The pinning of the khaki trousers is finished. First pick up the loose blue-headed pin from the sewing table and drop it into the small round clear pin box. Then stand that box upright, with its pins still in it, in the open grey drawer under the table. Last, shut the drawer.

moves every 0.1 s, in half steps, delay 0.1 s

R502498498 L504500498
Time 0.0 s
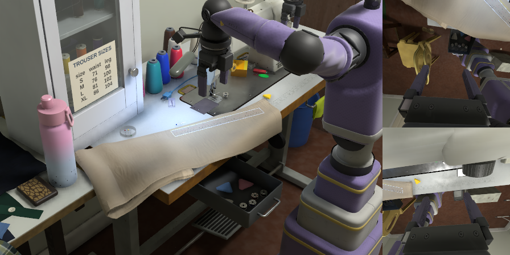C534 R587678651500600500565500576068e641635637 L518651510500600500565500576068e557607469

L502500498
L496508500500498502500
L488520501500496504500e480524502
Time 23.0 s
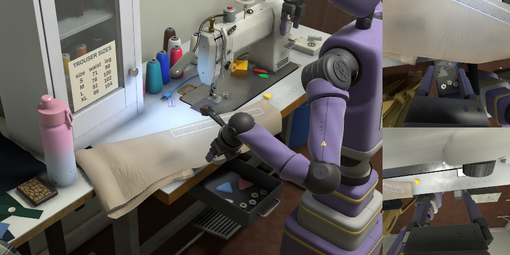C534 R587678651500600500565500576068e640644638 L525713525472584547582495557047e578682468

L554552501503478512500e601526534
L547558508500472504500e583528546
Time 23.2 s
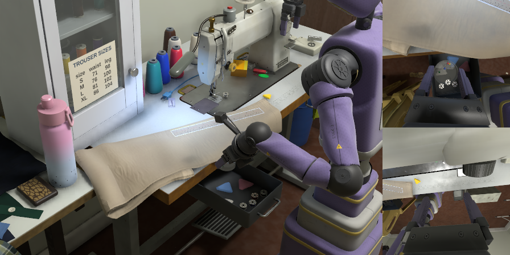C534 R587678651500600500565500576068e640644638 L531718524464581546578500562047e592684470

L543556511500472500500e572524553
L537550511500474498500
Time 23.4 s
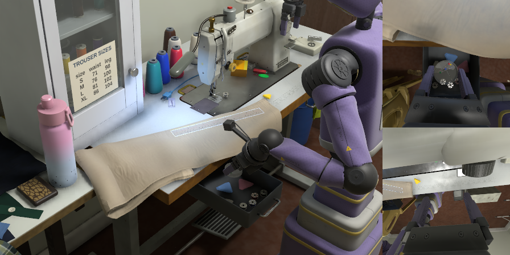C534 R587678651500600500565500576068e640644638 L536725526458581542571501571047e602687475

L529538508500480498500
L520526504500486500500
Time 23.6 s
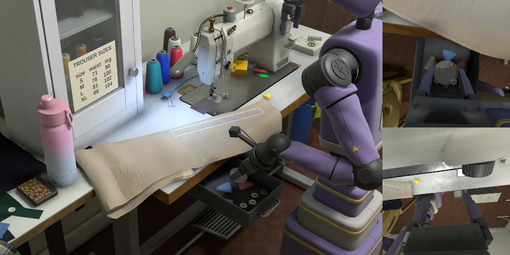C534 R587678651500600500565500576068e639644638 L540730527454581538564500577047e609689481

L512514499500492500500
L506506499
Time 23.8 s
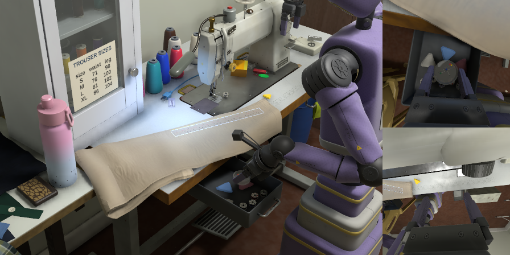C534 R587678651500600500565500576068e640644638 L541732527452581535560500580047e613689484

hold
hold
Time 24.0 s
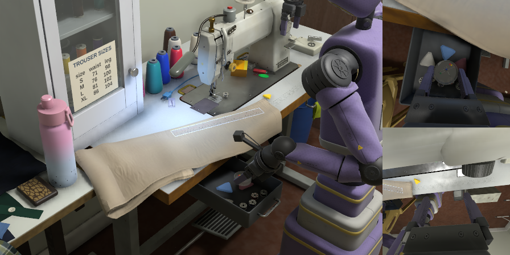C534 R587678651500600500565500576068e640644638 L542733528452581535560500580047e614689485

L500500498
L500500498500498500500
hold
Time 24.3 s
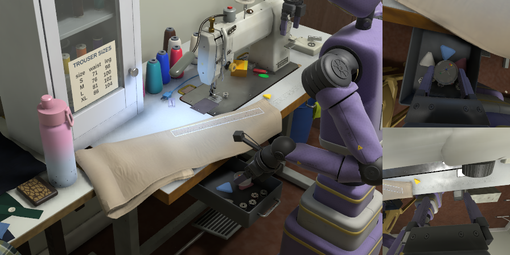C534 R587678651500600500565500576068e640644638 L542733528452581535560500580047e614689485

L500500498500500500500
L500502498
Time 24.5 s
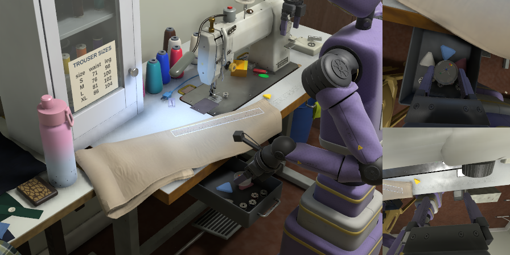C534 R587678651500600500565500576068e640644638 L542733528452581535559500581047e614689486

L500516498
L500534496
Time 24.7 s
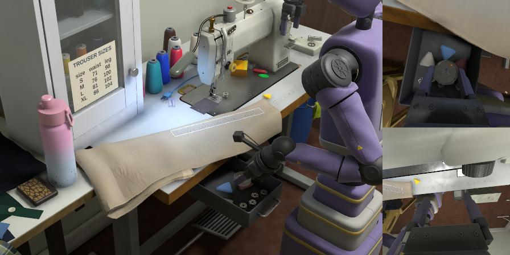C534 R587678651500600500565500576068e640644638 L542734528452581535559500580047e614689486

L500546496
L502550498
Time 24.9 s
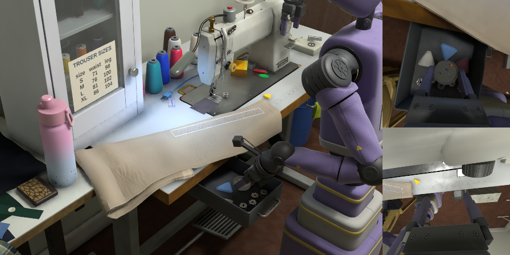C534 R587678651500600500565500576068e640644638 L542738527452581535559500580047e614690486

L502542498500500498500
L502530496
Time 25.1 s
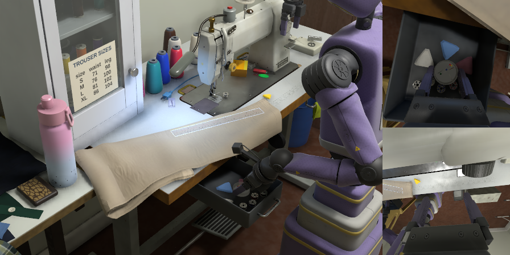C534 R587678651500600500565500576068e640644638 L542744527452581535559500580047e613691487

L500522498
L500516498500500500507
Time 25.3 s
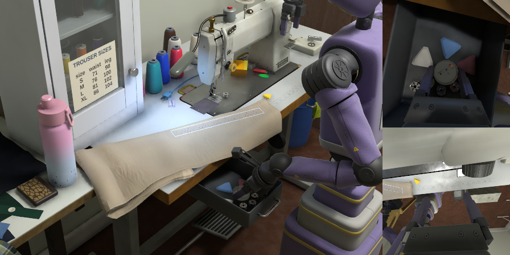C534 R587678651500600500565500576068e640644638 L542747527453581535559500580047e612691487

hold
hold
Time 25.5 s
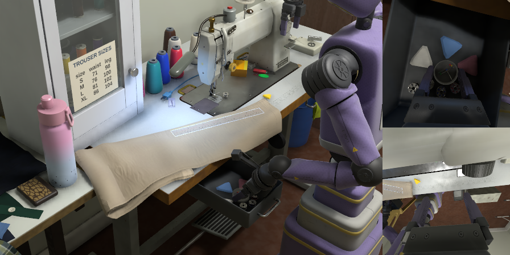C534 R587678651500600500565500576068e640644638 L542749527453581535559500580054e612692488

L500500498
L500496498
L500480498
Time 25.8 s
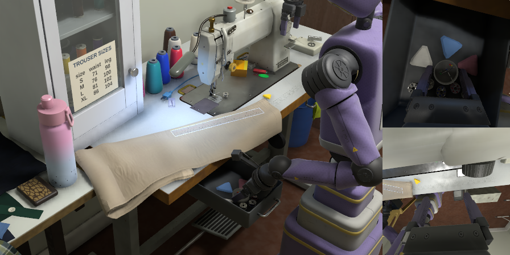C534 R587678651500600500565500576068e640644638 L542749527453581535559500580054e612692487

L503462494500502500497
L506452487502508502500
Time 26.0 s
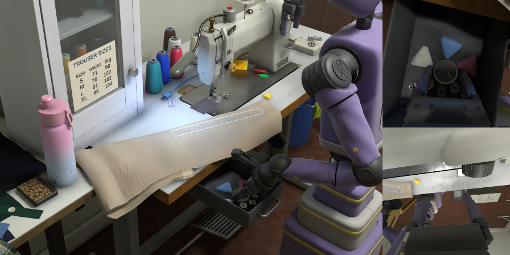C534 R587678651500600500565500576068e640644638 L542747527453581535560500580054e612692487

L511448479503516504500
L520446468505522505497
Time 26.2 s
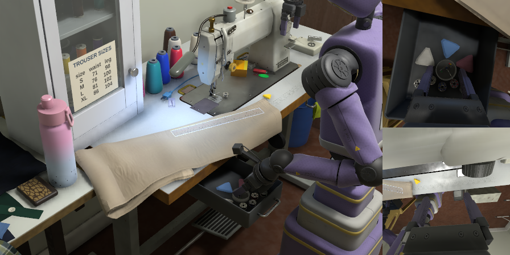C534 R587678651500600500565500576068e640644638 L542741526453581536562500579051e613689484

L529448459509524507500
L536464456511520509497e503410440
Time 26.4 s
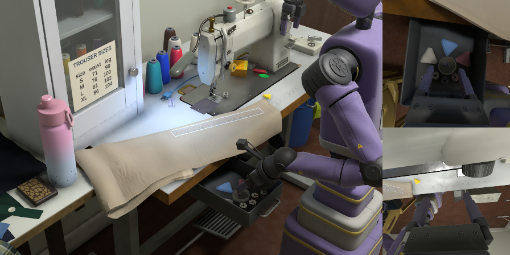C534 R587678651500600500565500576068e640644638 L544735523455579541568500574048e612682476

L538484454511514509500e530436482
L540494448513512510497e561474530
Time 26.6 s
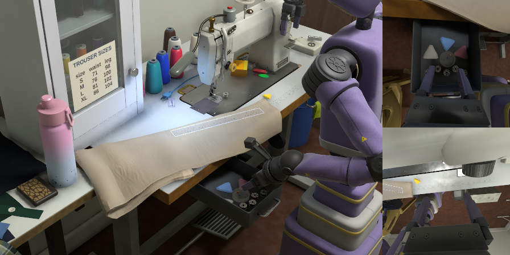C534 R587678651500600500565500576068e640644638 L548731518456576548573499568045e613672469

L545496443515512512500e572496555
L549500443518514516497e560508558
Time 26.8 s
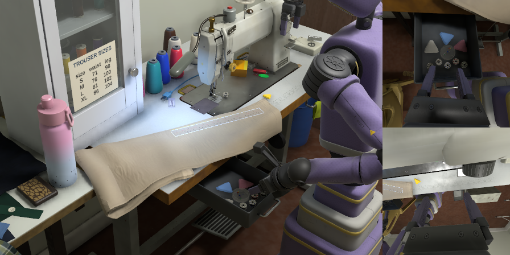C534 R587678651500600500565500576068e640644638 L552731513456573553576499565042e619668472

L546510451520514517500e536526553
L541526465520510517497e515540546
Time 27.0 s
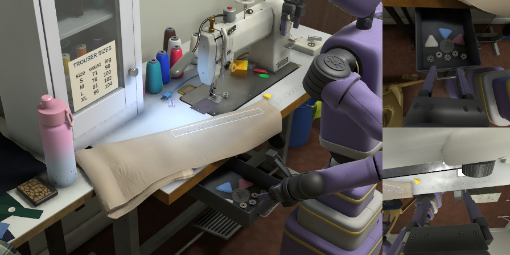C534 R587678651500600500565500576068e639644638 L558730506455566560580499561039e626669478

L532548486518508514500e494550534
L522558501517506512497
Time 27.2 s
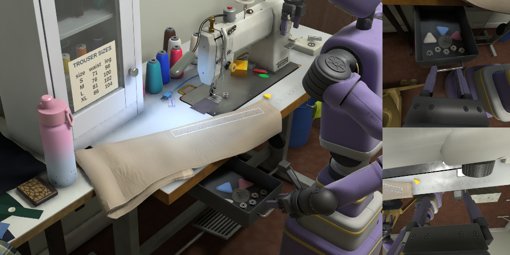C534 R587678651500600500565500576068e639644638 L562733502453558566582500558036e628673484

L513550506513504508500
L507536505507502505497
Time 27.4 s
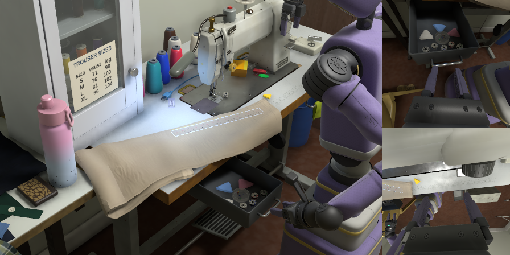C534 R587678651500600500565500576068e639644638 L565739502452551571583500556033e626679486

L506522503
L504510500502500500497
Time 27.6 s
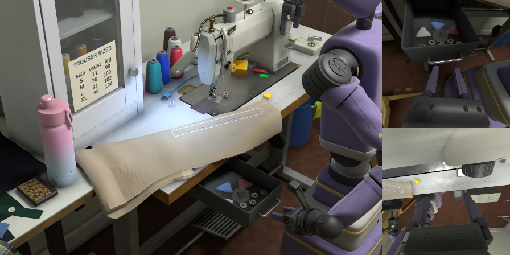C534 R587678651500600500565500576068e639644638 L566743503451548573583500555030e624682488

hold
L500502498500500500497
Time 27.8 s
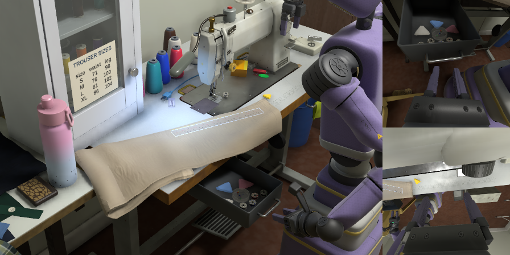C534 R587678651500600500565500576068e639644638 L566745504451547574583500555027e624683488

hold
L500500498500500500497
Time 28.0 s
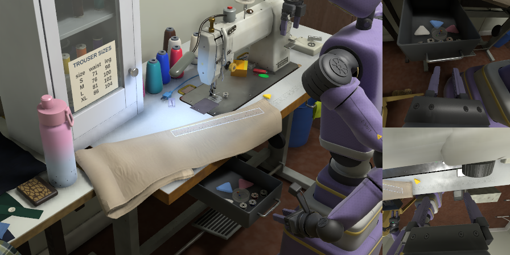C534 R587678651500600500565500576068e639644638 L566745504451547574583500555024e623683488

hold
L500498498500500500497
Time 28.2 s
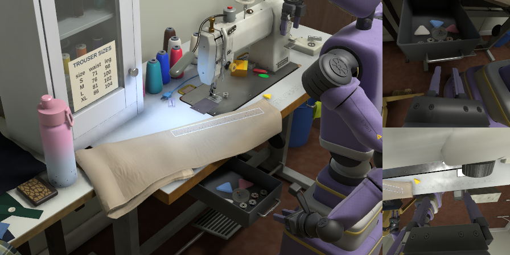C534 R587678651500600500565500576068e639644638 L566745504451547574583500555021e623683488

L498500498
L496502498500500500497
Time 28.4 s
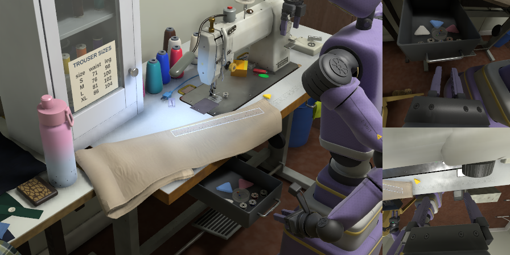C534 R587678651500600500565500576068e639644638 L566745504451547574583500555018e624683488

hold
L498500500500500500497
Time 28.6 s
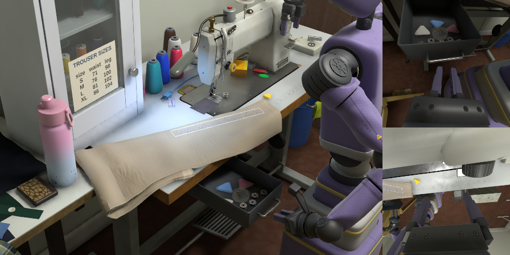C534 R587678651500600500565500576068e639644638 L566745503451547574583500555015e623683488

hold
L500500498500500500497
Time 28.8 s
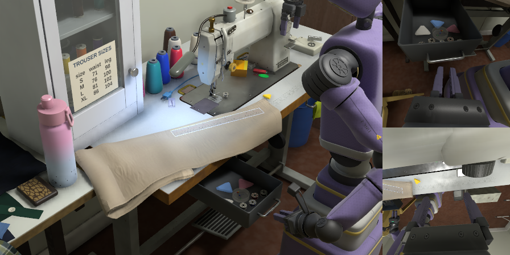C534 R587678651500600500565500576068e639644638 L565745503451547574583500555012e623684488

hold
L502500498500500500497
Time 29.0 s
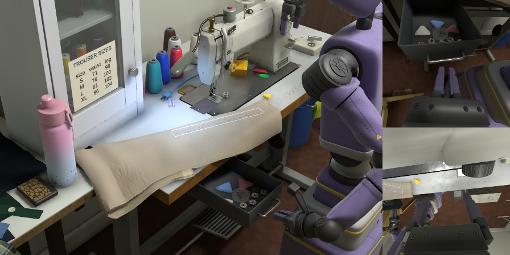C534 R587678651500600500565500576068e639644638 L565745504451547573583500555008e623684488

hold
L498500502
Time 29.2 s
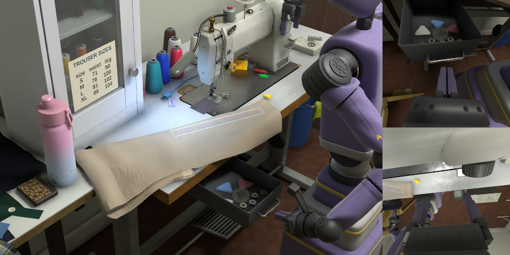C534 R587678651500600500565500576068e639644638 L566745503451547573583500555000e623683488

L486498512
L475498525
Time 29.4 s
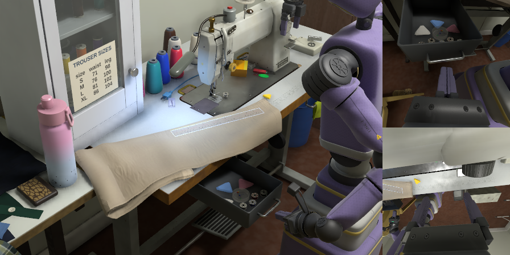C534 R587678651500600500565500576068e639644638 L565745504451547573583500555000e623684488

L463500536
L450500544502500500500
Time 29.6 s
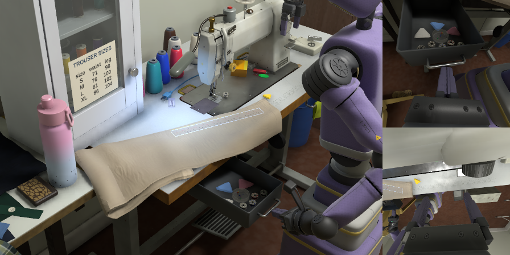C534 R587678651500600500565500576068e639644638 L563745507451547573583500555000e623684488

L437498555
L432500560
